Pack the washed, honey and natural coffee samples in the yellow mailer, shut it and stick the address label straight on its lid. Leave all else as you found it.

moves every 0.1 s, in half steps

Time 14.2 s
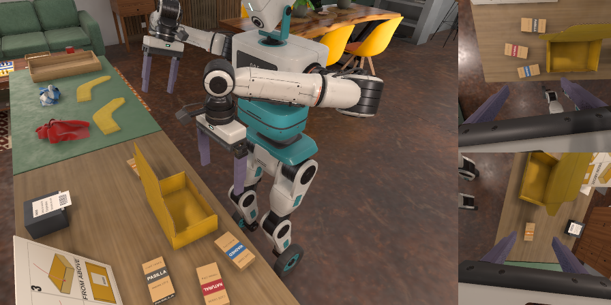C537 R436612485477594474429466439088e427579567 L494625389500600500437500578128e569569394

B500500485
L504500499 B500500493
L502500499
hold
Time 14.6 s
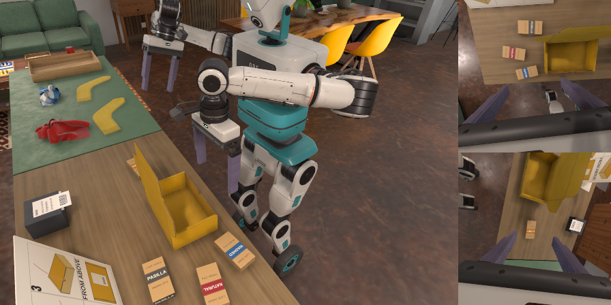C537 R435612487477594475427466440088e428579570 L492625390500600500439500579128e567569393

hold
R500500500
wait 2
R487530498503500497500 L504520499501482497460
R473562496506500494500 L509542495504462494500
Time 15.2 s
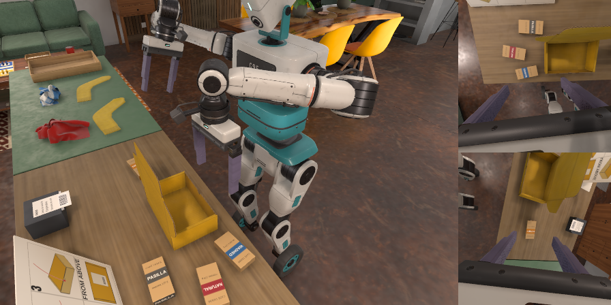C537 R435613487477594475427466440088e428580570 L492625390500600500437500578128e567569393

R462586493510500491500 L510558492506448494500
R458596493511500490500 L513564494509440495500
R456598493511500490500 L515568495509438495500
R456598493510500491500 L515568493510440497500e516524491
